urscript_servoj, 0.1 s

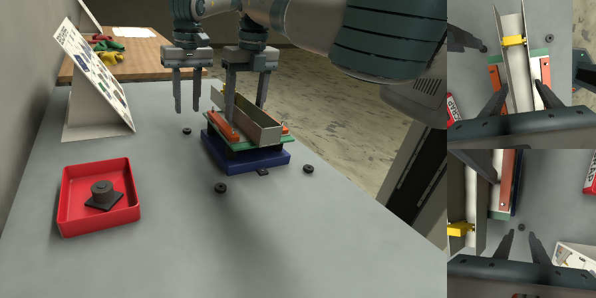R joints 98 25 -101 79 -82 84 -50, 701 -139 885, 0 0 -100, 97 24 0, 41. L joints 93 11 -88 97 93 -92 10, 557 -47 905, 0 0 -100, -97 -23 0, 76. Torso joints 613. Base. Camera 736 568 1175, -18 -84 -51, -98 17 7
servoj([1.7102, 0.4312, -1.7618, 1.3850, -1.4245, 1.4601, -0.8741]) # right
rq_move(174) # right
servoj([1.6268, 0.1882, -1.5411, 1.6911, 1.6246, -1.6010, 0.1682]) # left
rq_move(104) # left
set_torso([0.613])
set_base([0.000, 0.000, 0.0000])

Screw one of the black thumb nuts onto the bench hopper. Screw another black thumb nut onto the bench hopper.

servoj([1.6417, 0.1867, -1.5299, 1.6891, 1.6412, -1.6139, 0.1688]) # left
